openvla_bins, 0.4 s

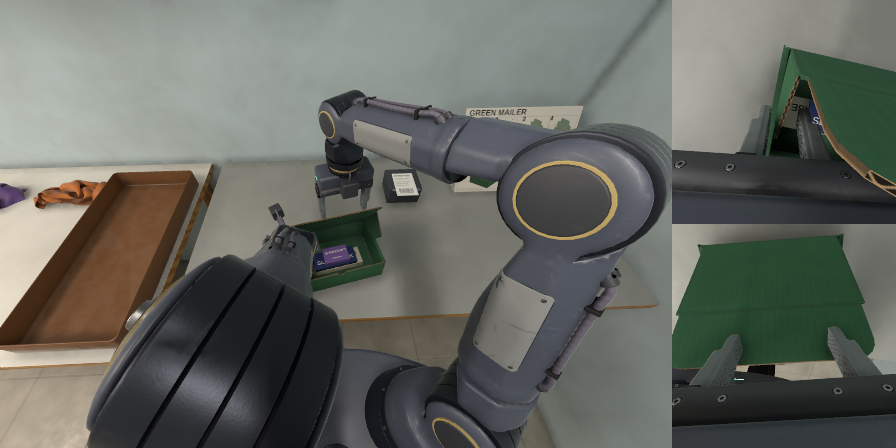R 17 -37 592, 1 61 79, 96 -23 17, 88. L -109 72 663, -15 14 98, 93 -32 19, 26. Base. Head 0 52. Camera 721, 0 -61 -79

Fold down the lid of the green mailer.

128 128 128 128 128 128 203 128 127 122 128 128 128 61 128 128 128 128 128
